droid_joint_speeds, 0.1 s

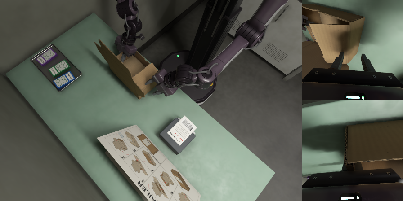R joints 49 46 -97 94 -17 -46 109, 494 -183 25, 53 -1 -85, 4 100 1, 9. L joints 1 0 0 90 -55 -54 60, 504 66 89, 36 -48 -80, 2 86 -51, 51. Torso joints 866. Base. Camera 760 313 902, -24 -24 -94, -72 70 1

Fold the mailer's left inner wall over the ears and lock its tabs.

[0.00, 0.00, 0.00, 0.00, 0.00, 0.00, 0.00, 1.00, -0.11, 0.01, -0.32, 0.10, 0.53, 0.04, -0.17, 0.53, 0.000, 0.000, 0.000, 0.00]
